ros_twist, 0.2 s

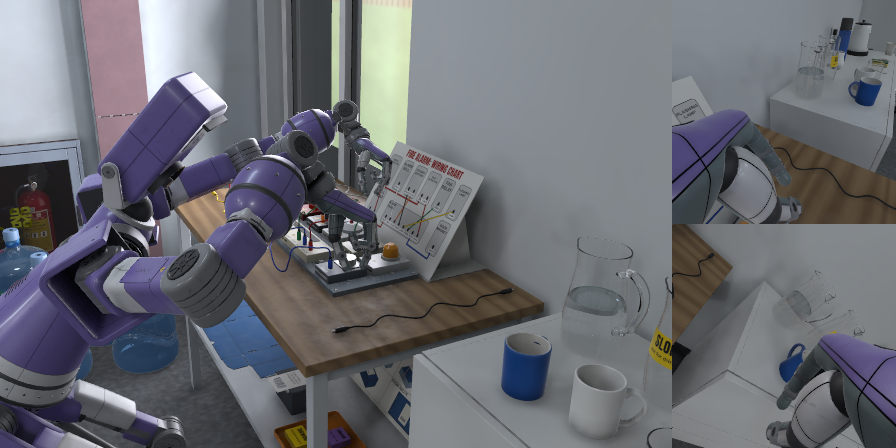R 518 -274 1067, 0 -26 -97, 100 0 0, 7, tips 15 32 124, 16 62 126, 6 44 75, -10 40 66. L 677 202 1041, -28 -50 -82, -87 49 0, 6, tips 15 -32 125, 16 -62 126, 6 -43 74, -10 -40 66. Base. Camera 257 -1307 1552, 20 91 -36, 98 -21 1

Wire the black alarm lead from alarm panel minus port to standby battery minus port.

right_twist: {linear: {x: 0.000, y: 0.000, z: 0.000}, angular: {x: 0.00, y: 0.00, z: 0.00}}
right_gripper: {position: 0.007}
right_thumb: {thumb_x: 0.000, thumb_y: 0.000, thumb_z: 0.000}
right_index: {index_x: 0.000, index_y: 0.000, index_z: 0.000}
right_middle: {middle_x: 0.000, middle_y: 0.000, middle_z: 0.000}
right_ring: {ring_x: 0.000, ring_y: 0.000, ring_z: 0.000}
left_twist: {linear: {x: 0.000, y: 0.000, z: 0.000}, angular: {x: 0.00, y: 0.00, z: 0.00}}
left_gripper: {position: 0.006}
left_thumb: {thumb_x: 0.000, thumb_y: 0.000, thumb_z: 0.000}
left_index: {index_x: 0.000, index_y: 0.000, index_z: 0.000}
left_middle: {middle_x: 0.000, middle_y: 0.000, middle_z: 0.000}
left_ring: {ring_x: 0.000, ring_y: 0.000, ring_z: 0.000}
cmd_vel: {linear: {x: 0.121, y: -0.027}, angular: {z: -0.56}}
